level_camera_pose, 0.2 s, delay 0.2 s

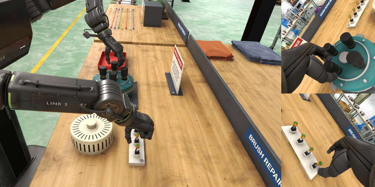R 27 461 442, 0 100 0, 91 0 42, 30, tips 13 10 105, 12 69 105, 5 37 62, -9 33 56, -18 33 50. L -90 418 840, -1 100 1, -91 -2 42, 35, tips 12 -15 104, 20 -63 105, 5 -63 105, -8 -34 53, -18 -33 49. Base. Camera 1435, 4 56 83, 100 -7 0
R507615360500600500591500542030t500500500i500500500m500500500r500500500l500500500 L477604460499600501409498542035t500500500i500500500m500500500r500500500l500500500 B500500500

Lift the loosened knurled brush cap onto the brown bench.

R507615360500600500591500542031i500501500 L478604461500600501483499598035i500501500r500500502l500500501
